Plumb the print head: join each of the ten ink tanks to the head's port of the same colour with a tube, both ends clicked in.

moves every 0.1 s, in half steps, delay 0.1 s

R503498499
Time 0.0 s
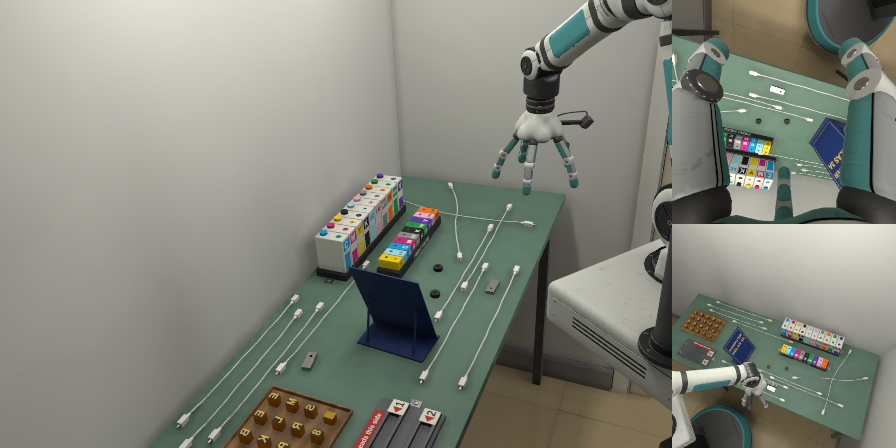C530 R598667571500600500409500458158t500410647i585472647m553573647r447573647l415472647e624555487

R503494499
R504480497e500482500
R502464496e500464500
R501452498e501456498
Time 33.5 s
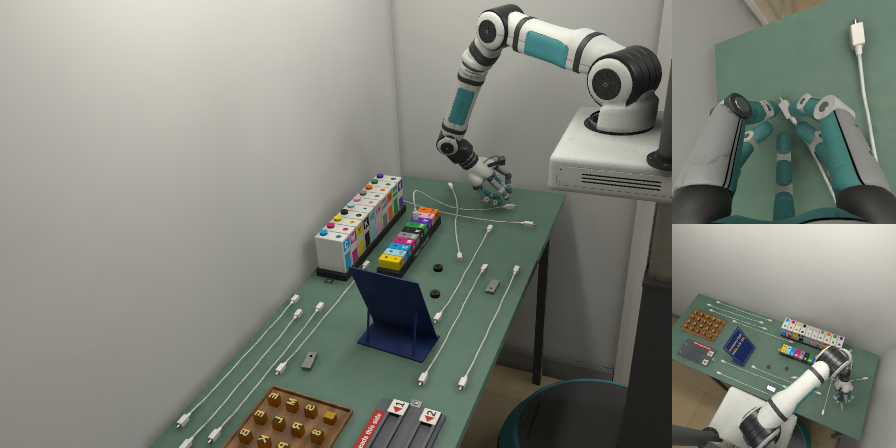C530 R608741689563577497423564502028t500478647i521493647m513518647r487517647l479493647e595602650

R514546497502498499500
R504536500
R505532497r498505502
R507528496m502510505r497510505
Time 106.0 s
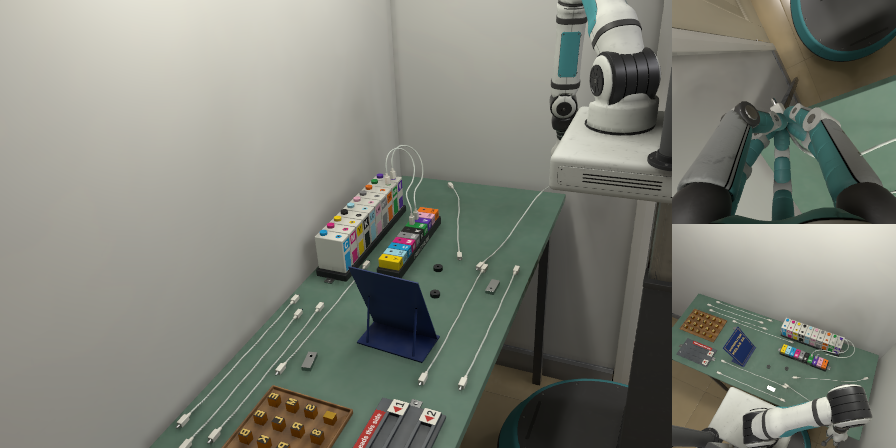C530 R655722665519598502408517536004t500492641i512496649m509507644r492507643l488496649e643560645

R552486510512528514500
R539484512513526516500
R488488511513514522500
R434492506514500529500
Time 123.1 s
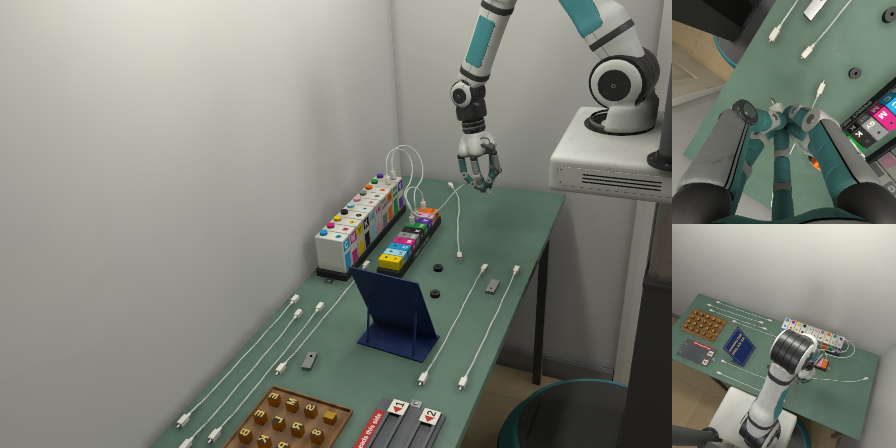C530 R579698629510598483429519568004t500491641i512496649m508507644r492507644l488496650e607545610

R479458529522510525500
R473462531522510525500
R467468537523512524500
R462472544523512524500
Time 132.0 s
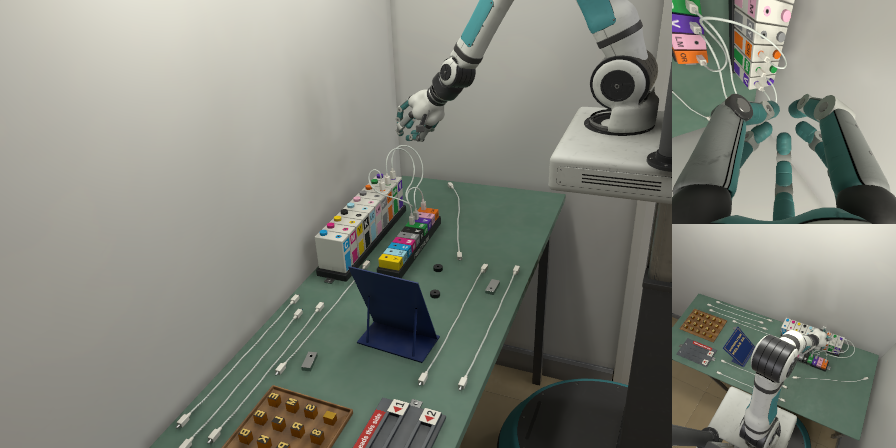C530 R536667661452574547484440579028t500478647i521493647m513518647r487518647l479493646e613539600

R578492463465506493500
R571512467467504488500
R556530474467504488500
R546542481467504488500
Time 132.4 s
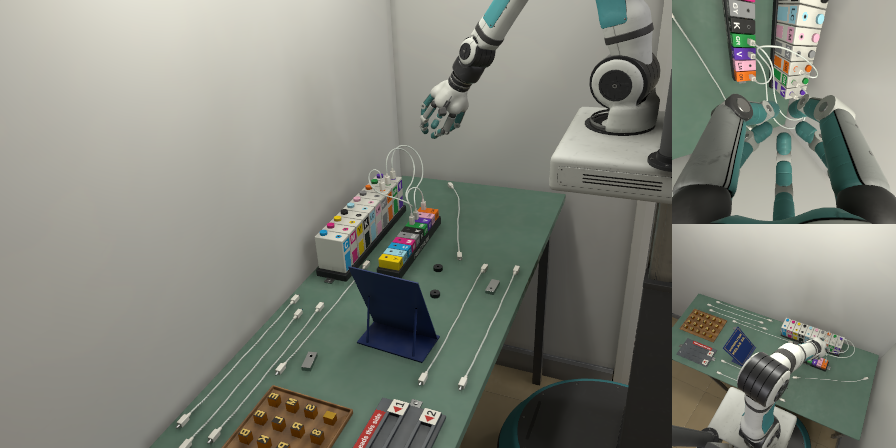C530 R552666652459587528485463592028t500478647i521493647m513518647r487518647l479493646e627533593

R534546487469506487500
R527548491470508488500
R521548492470508488500
R515550495470508488500
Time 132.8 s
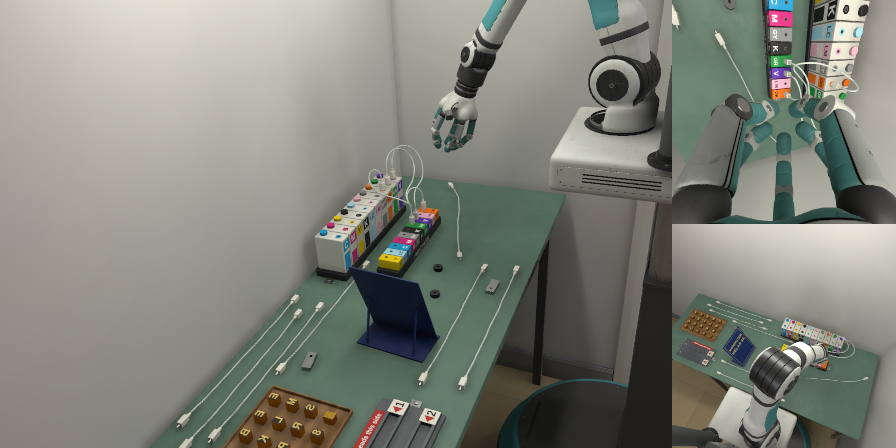C530 R558676649467594511487484598028t500478647i521493647m513518647r487518647l479493646e623536599

R512550496470510490500
R511552499470510490500
R511552499470510490500
R510554497470510490500
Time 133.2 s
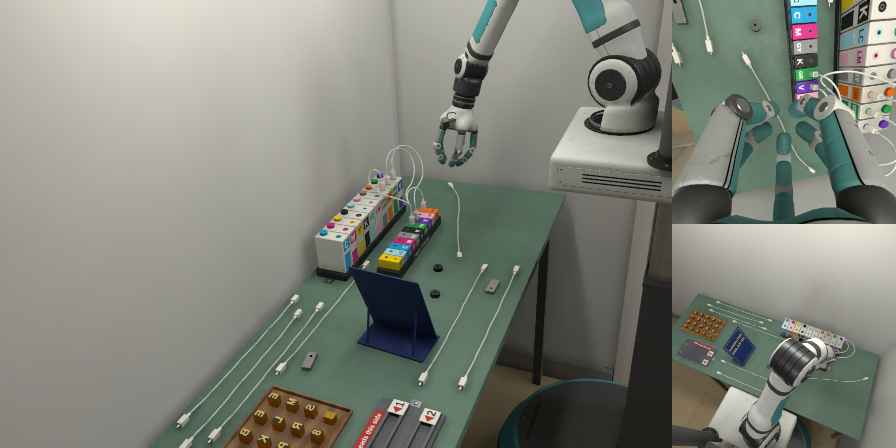C530 R561689647476596488495511599028t500478647i521493647m513518647r487518647l479493646e615542611

R512554496470508490500
R512554496469508491500
R512556496469510491500
R510560497470510490500
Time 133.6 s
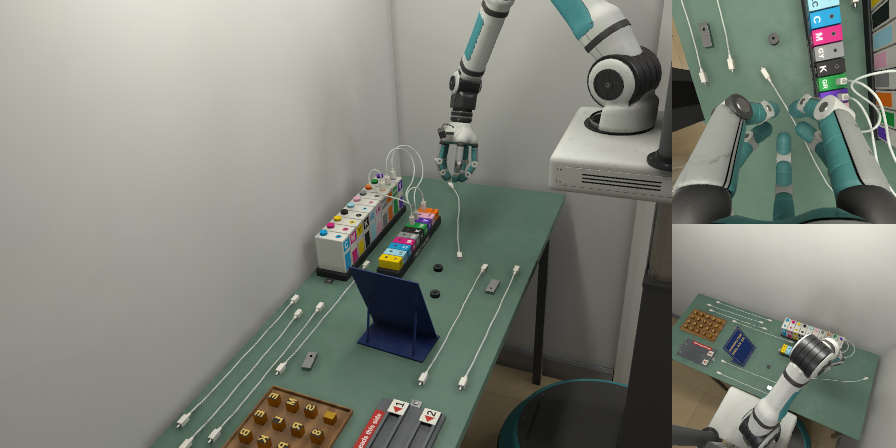C530 R563701646482592466503535594028t500478647i521493647m513518647r487518647l479493646e607553625

R510562497470510490500
R511566495470510493500
R511570490470508493500
R508574489471506492500
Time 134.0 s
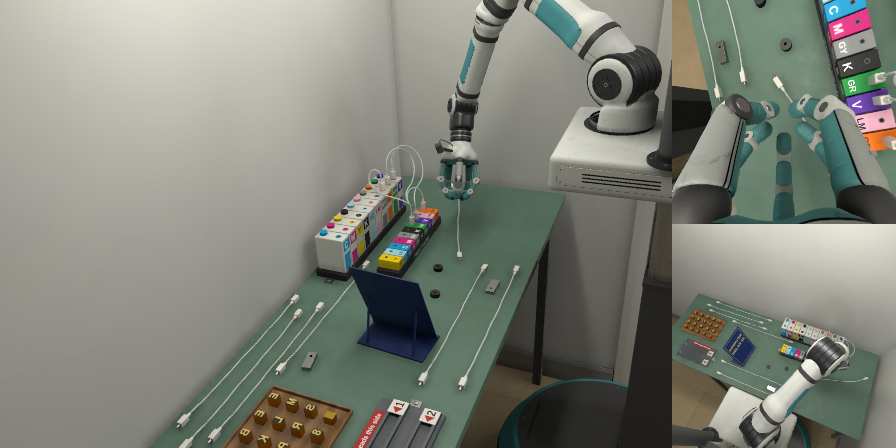C530 R565716644485583447513555582028t500478647i521493647m513518647r487518647l479493646e602570639

R504570487482504496500
R501560484493502499500
R501532488
R502508495
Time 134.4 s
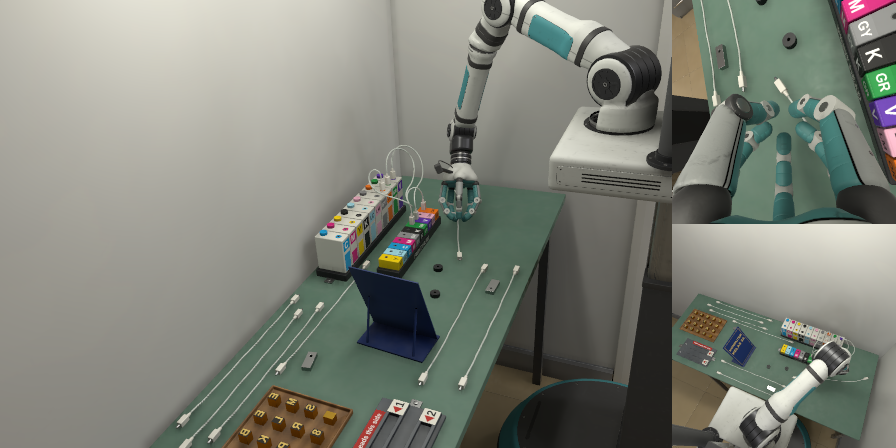C530 R566730641486576437517565575028t500478647i521493647m513518647r487518647l479493646e598587647

hold
hold
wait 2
R501500497
hold
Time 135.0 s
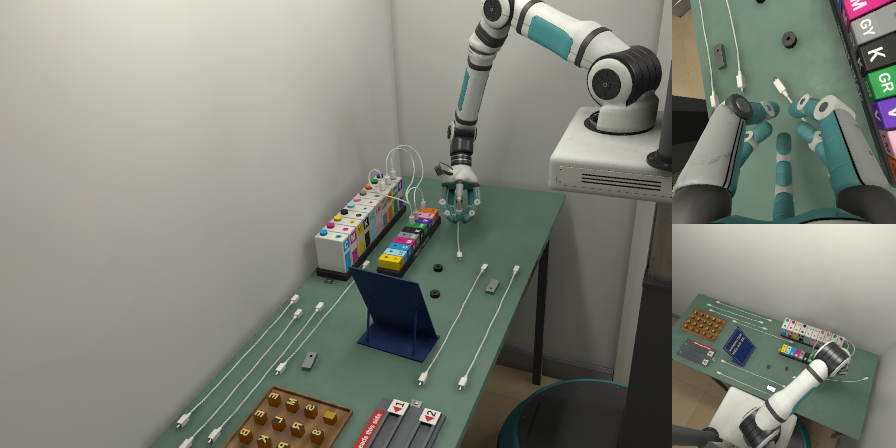C530 R566730641486577438517564575028t500478647i521493647m513518647r487518647l479493646e598588647

R501498497
hold
R502498499
hold
R501508488
R495524469500496500500
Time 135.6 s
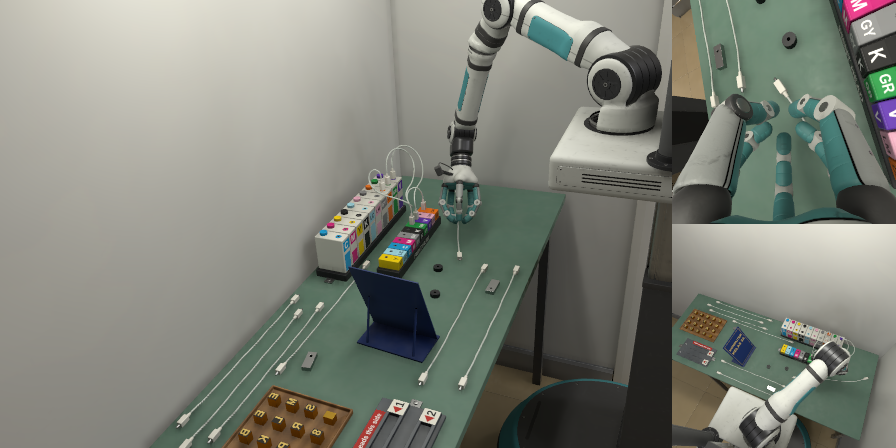C530 R566730641486577438517564575028t500478647i521493647m513518647r487518647l479493646e597588647

R493536454499494498500
R491540451500494500500
R491540451500494500500
R493538450500494500500
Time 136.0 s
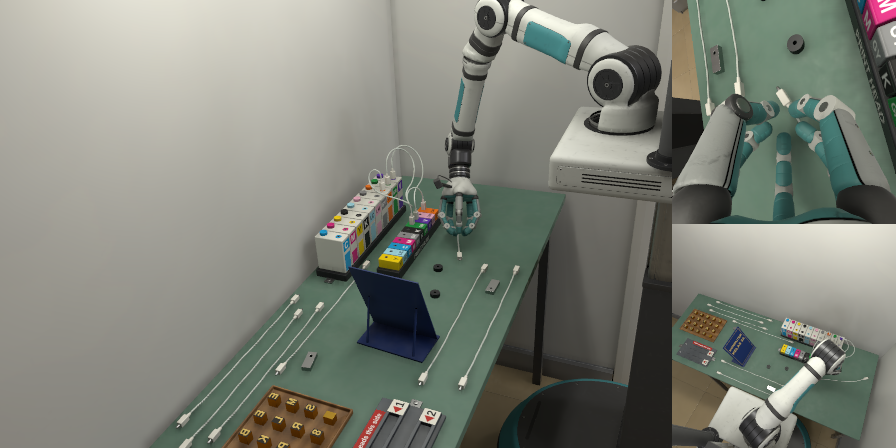C530 R564737633488577437514564575028t500478647i521493647m513518647r487518647l479493646e592593645

R496540462
R498542479
R500538491
R503532496
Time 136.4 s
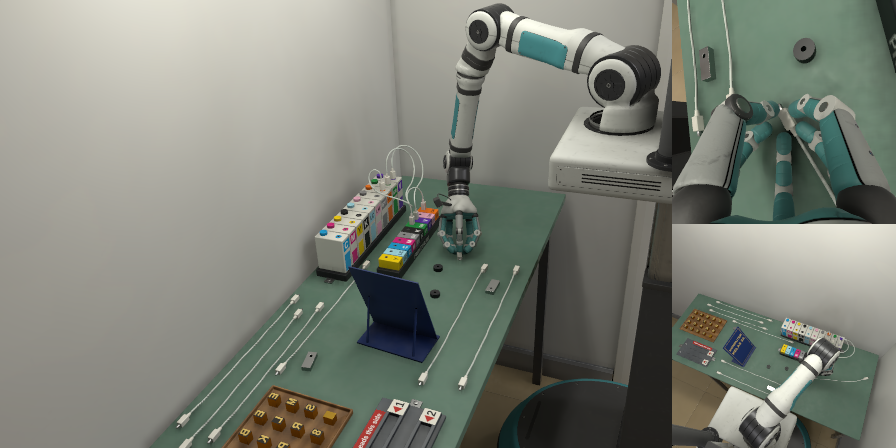C530 R563746625490577437513564576028t500478647i521493647m513518647r487518647l479493646e587601644

R502528495500498500500m502508504r499508504
R503524492m504513506r497512506
R502522490t500504500i496501500m500510506r502510506l503501500
Rt500506500i495502500m498508506r503508506l505502500
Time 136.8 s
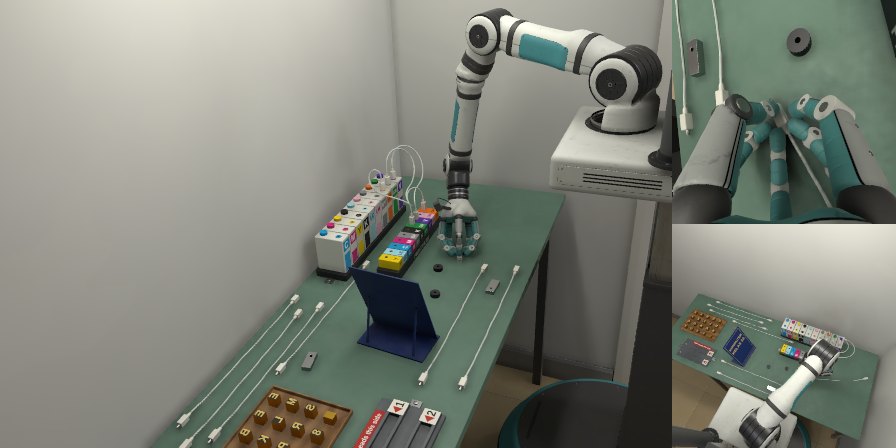C530 R562749626490578438512563577015t500478647i521493647m511505641r488504641l479493647e587603644

Rt500502500i495502500
Rt500500499i494502499m501512505r501512505l506502499
R502520486i493503499l507503499
Ri493503499
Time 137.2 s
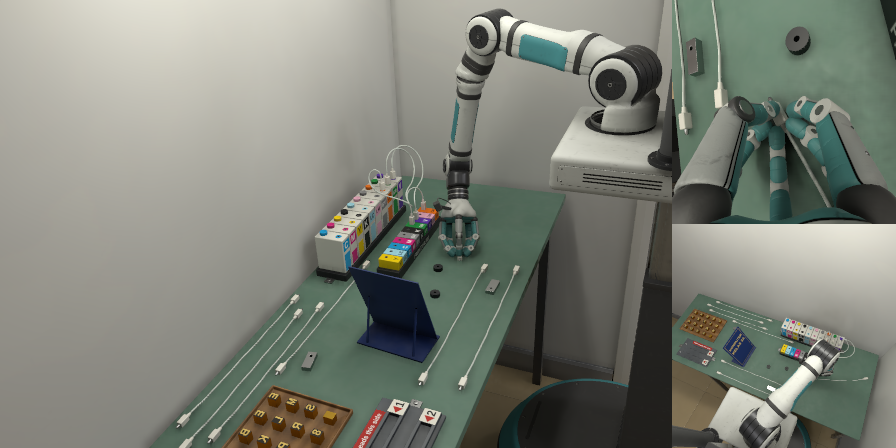C530 R562749626490577438512563577013t500479648i518493648m510503642r488502642l481492648e587603644

Ri492504498m501512505l508504498
Ri491505498l509505498
Ri491505498l509505498
Ri490506498l510506497
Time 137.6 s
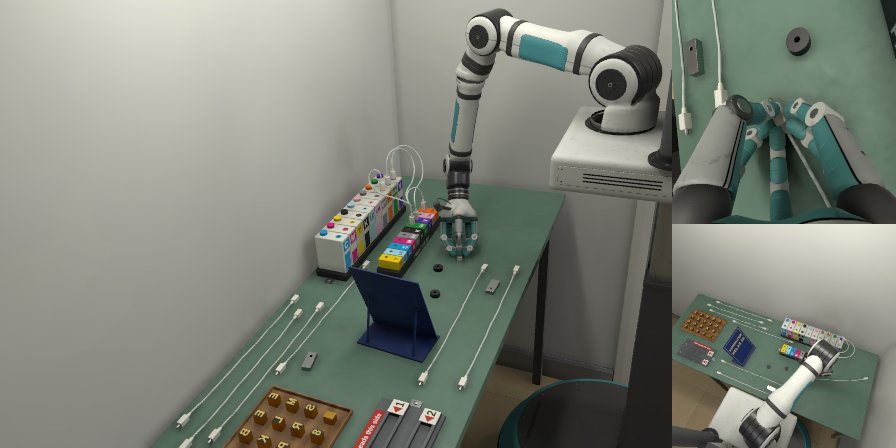C530 R562749626490578438512563577013t500479647i515492649m510503641r488503642l483492649e587603644

Ri490507499l511507498
Rt500504498i491507494m499508503r504508503l509507495
Rt500509496i484509489m495501500r508502499l516509489
Rt500513493i478512482m491496495r512496495l523512483
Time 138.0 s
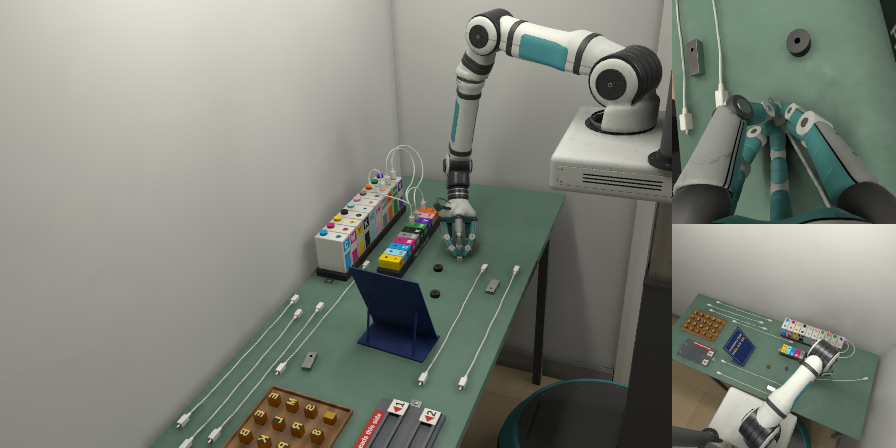C530 R562749626490577437512563577013t500480647i511492651m509504642r488504642l487492651e587603644

R503514487t500513493i476512481m490495494r512495493l524512482
R503500487i476512482r512495494
R504480489l524512483
R503456492
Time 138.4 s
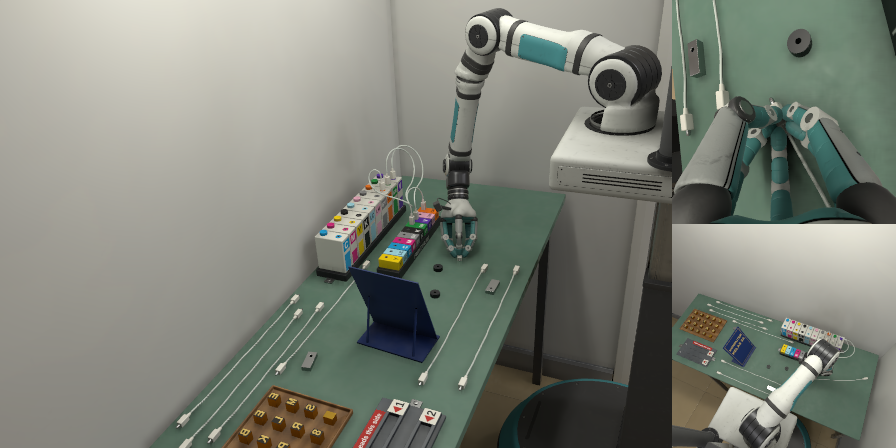C530 R562749625491578438512563577007t500486644i511494649m508505642r490505642l488493649e587602643

R502438499
R503434501
R502450499
R502478499
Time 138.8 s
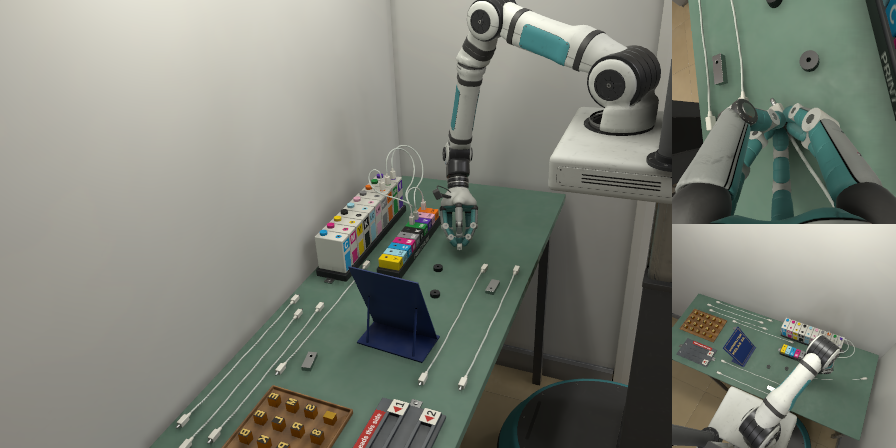C530 R562737624491577437512564576006t500490641i511496649m508507643r490506643l488495649e588592641

hold
hold
hold
hold
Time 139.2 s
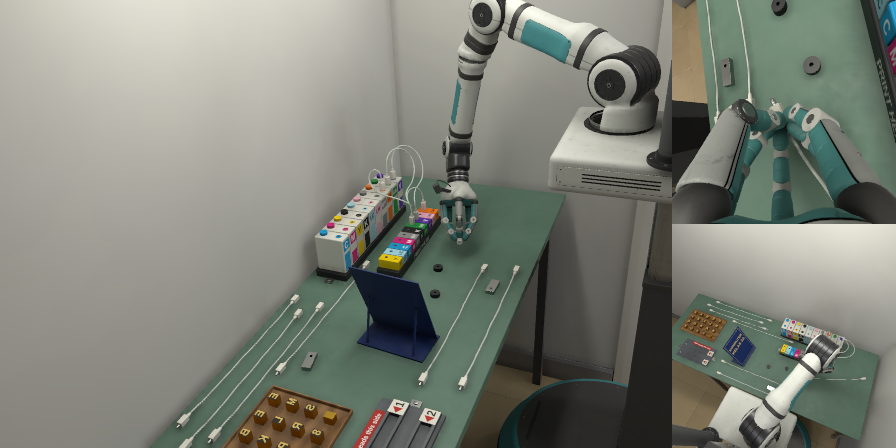C530 R562735624491577437512564576005t500490641i511496649m508507643r490507643l488495649e589589641

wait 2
R504482485504496500500
R504464469507492501500
R503464461514484502500
R503474461519476502500
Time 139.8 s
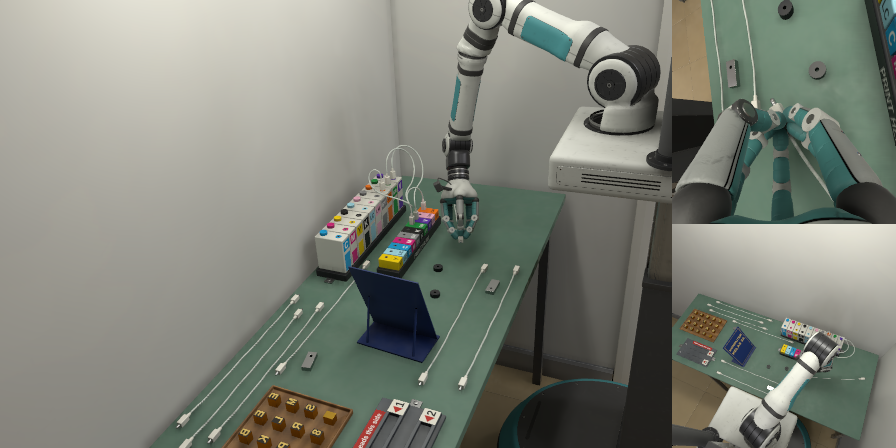C530 R563731621492579439509562578005t500490641i511496649m508507643r490507643l488495649e589584638

R504478462521472501500
R504480464521470503500
R503480465521470505500
R504482467521470505500
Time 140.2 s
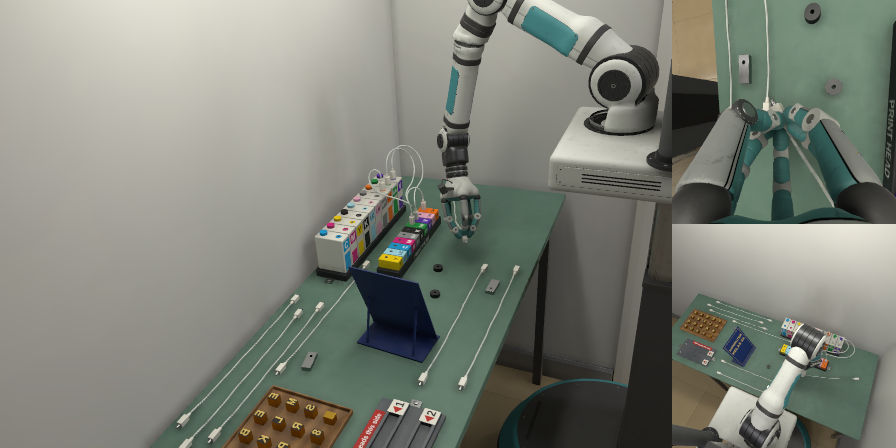C530 R564726613502587451492549587005t500490641i511496649m508507643r490507643l488495649e585574626

R504484469521472505500
R504484469519472506500
R504484469517470507500
R504484469518470509500
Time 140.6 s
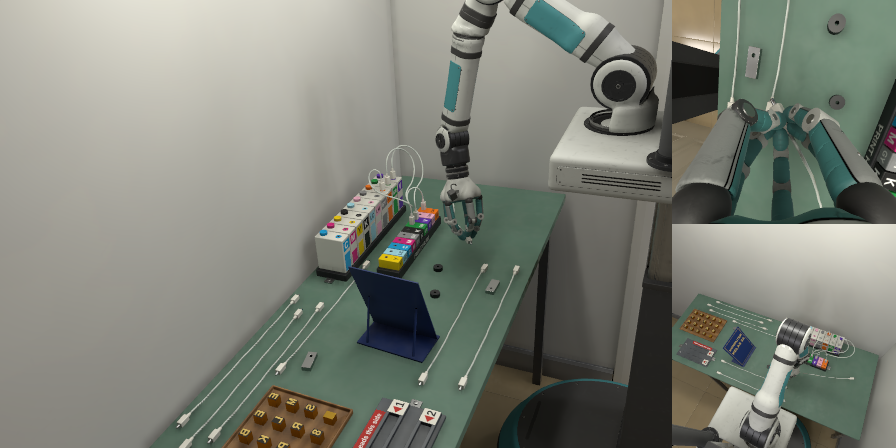C530 R564723606507594467470534589005t500490641i511496649m508507643r490507643l488495649e583566614

R503484470519472511500
R504484471517472512500
R502482472517472512500
R496482475517472512500
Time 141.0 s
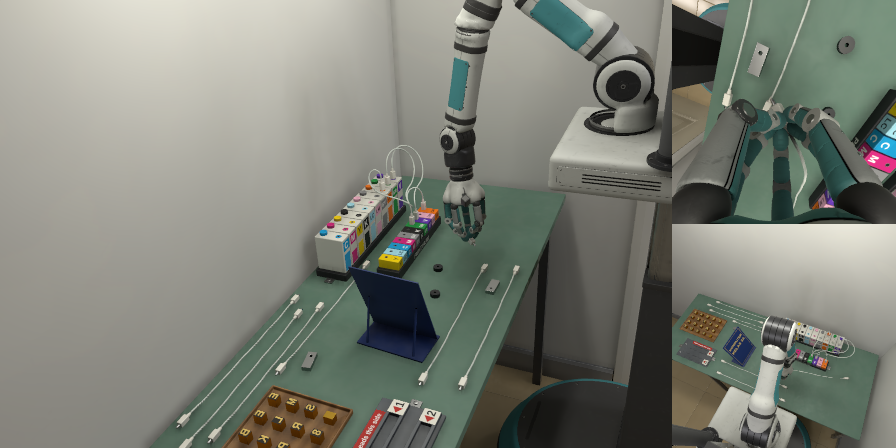C530 R564720600506598482448519583005t500490641i511496649m508507643r490507643l488495649e584559602

R486482485518476518500
R477482498520482521500
R473488518522488522500
R470496533524494526500
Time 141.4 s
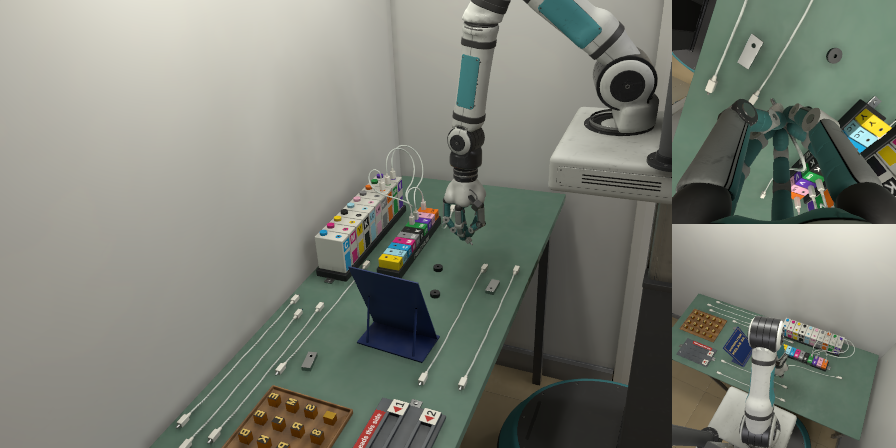C530 R561716597495600497432499574005t500490641i511496649m508507643r490507643l488495649e586554594

R470500542524494526500
R474504542523492524500
R477506543525488523500
R476504546524486521500
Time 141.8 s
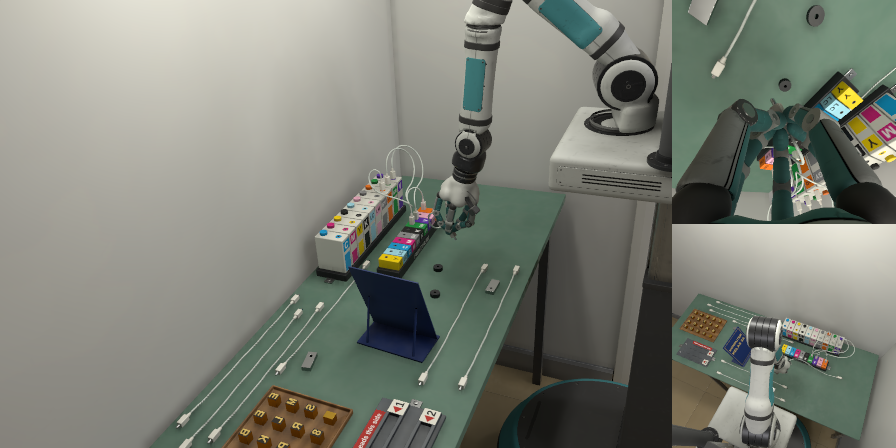C530 R553716606477596514431474567005t500490641i511496649m508507643r490507643l488495649e585555593

R474506547522486522500
R472508547522486525500
R471510550522486525500
R471512553522486525500
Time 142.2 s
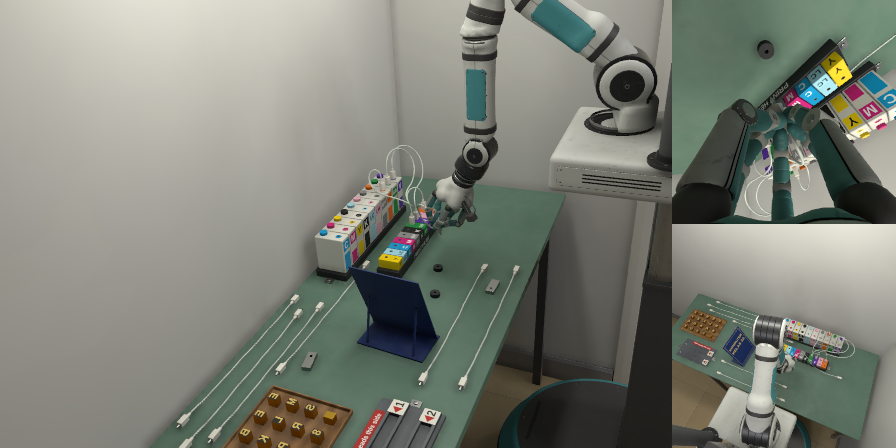C530 R546718616458587526431451553005t500490641i511496649m508507643r490507643l488495649e580562598

R467514555521488528500
R463518555519490529500
R460522554518492527500
R456526551514494524500
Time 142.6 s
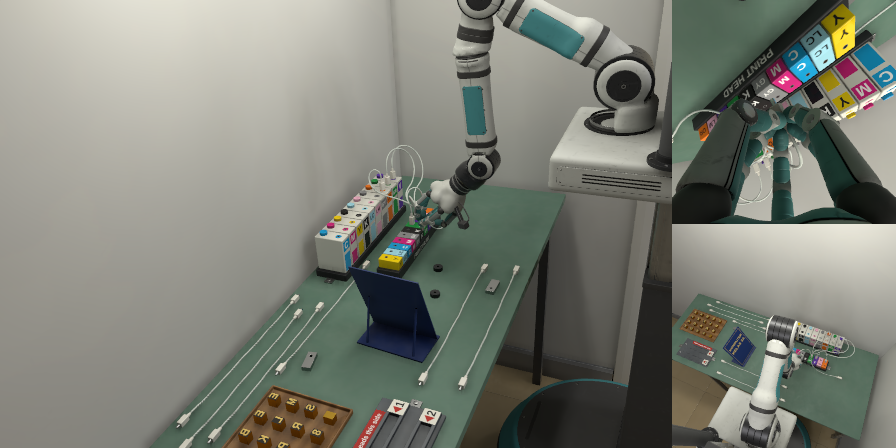C530 R537721628439572534438431537005t500490641i511496649m508507643r490507643l488495649e574574608

R459528539510496515500
R469524527
R484514513
hold
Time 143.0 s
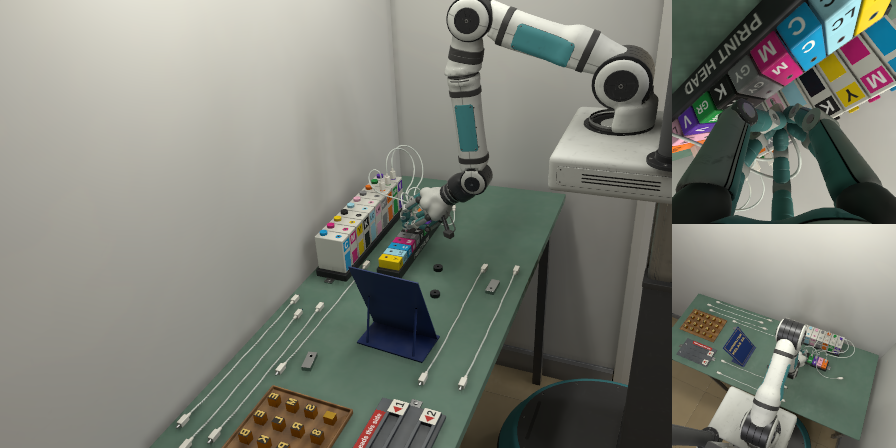C530 R528726637431562537446422530005t500490641i511496649m508507643r490507643l488495649e571586615

R503498501
hold
hold
hold
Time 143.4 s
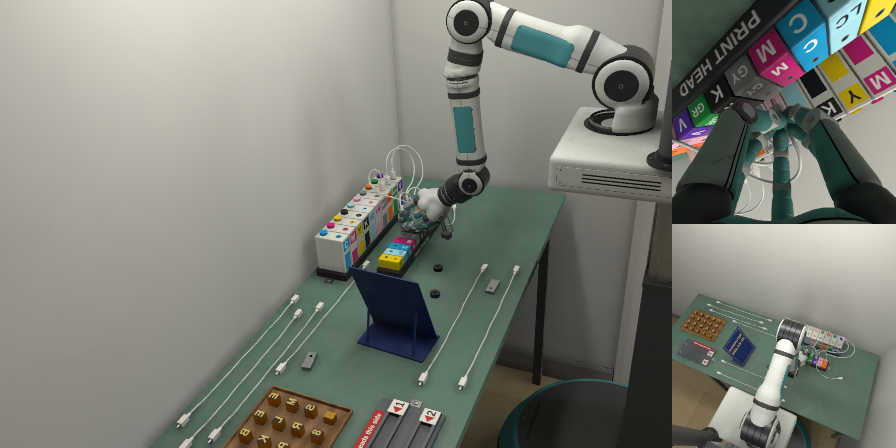C530 R527727638431562537446421530005t500490641i511496649m508507643r490507643l488495649e570587615

hold
hold
hold
hold
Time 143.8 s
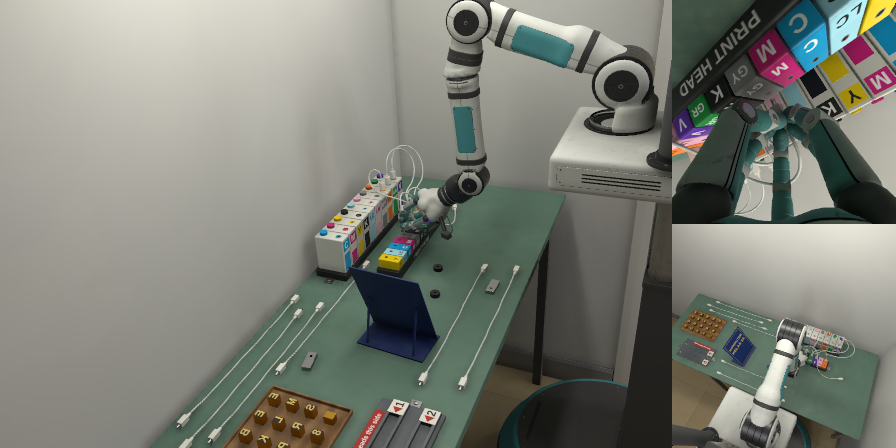C530 R527727638431562537446421530005t500490641i511496649m508507643r490507643l488495649e570587615

R503504501501500502500
R504510500502500504500
R504512500502500504500
R504512500502500504500
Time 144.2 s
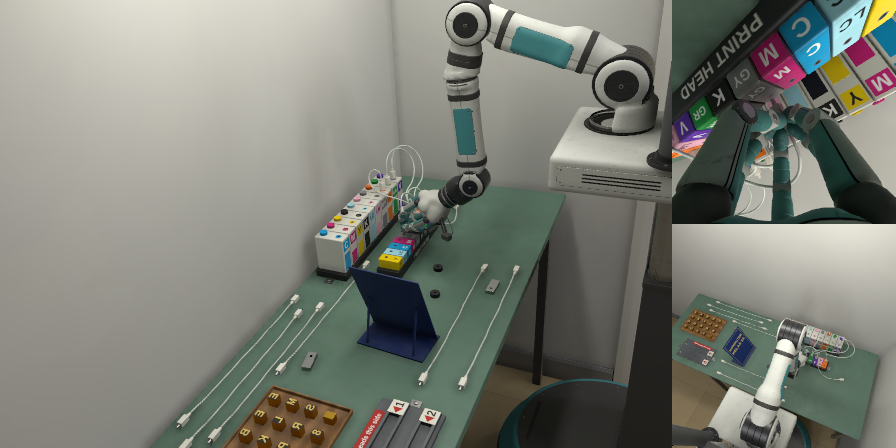C530 R527729638430561537447421529005t500490641i511496649m508507643r490507643l488495649e570589615

R506512499502500504500
R506512499t500503499r511491492
R506510499498500501500
Rm490490492
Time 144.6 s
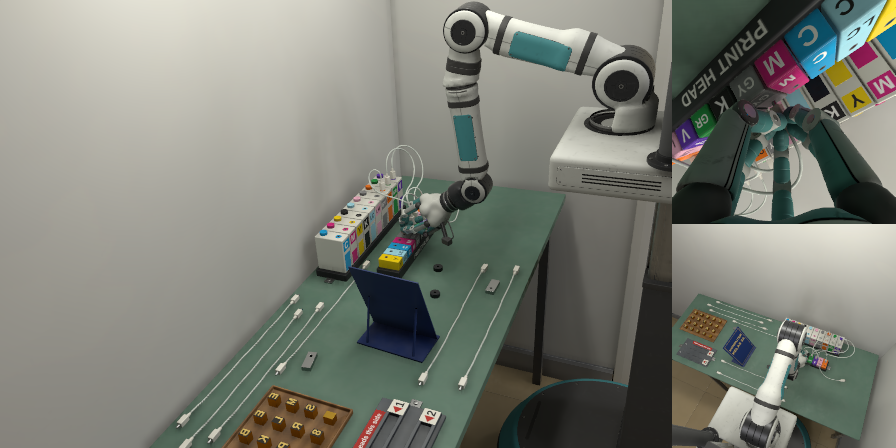C530 R527730638428558538449419528005t500492641i511496649m508508643r490507644l488496649e569592616

hold
R506506499499500498500i475507483
hold
hold
